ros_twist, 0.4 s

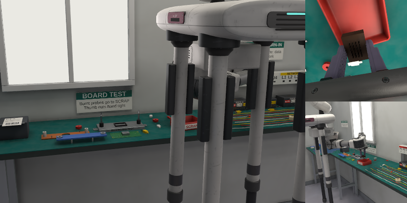R 576 -21 91, 1 0 -100, -100 -1 -1, 35. Base. Camera -941 553 520, 93 -27 -23, -28 -96 1

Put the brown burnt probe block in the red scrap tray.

twist: {linear: {x: -0.017, y: -0.086, z: -0.016}, angular: {x: 0.00, y: 0.00, z: 0.00}}
gripper: {position: 0.000}
cmd_vel: {linear: {x: 0.000, y: 0.000}, angular: {z: 0.000}}
